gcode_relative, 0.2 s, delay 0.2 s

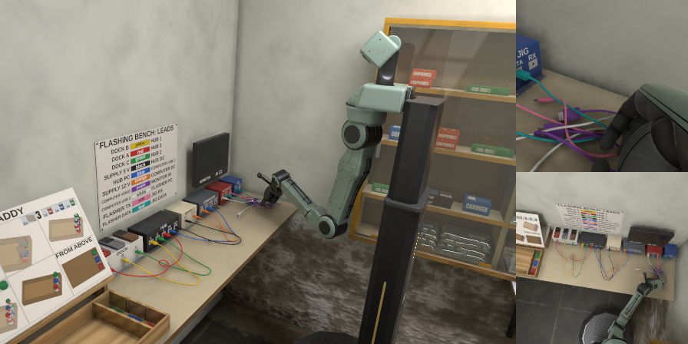R 591 -233 38, 43 8 -90, 16 -99 -1, 5, tips 22 39 128, 24 73 130, 8 53 88, -14 48 78. Base. Camera -286 1391 817, 47 -83 -31, -85 -51 7

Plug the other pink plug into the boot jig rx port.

G91 G1 X-0.4 Y-0.3 Z-3.9 A0.0 B0.0 C0.0 S5.6
M100 (thumb) 0.1 -1.4 1.1
M100 (index) 0.1 1.1 1.1
M100 (ring) 0.4 0.0 1.1
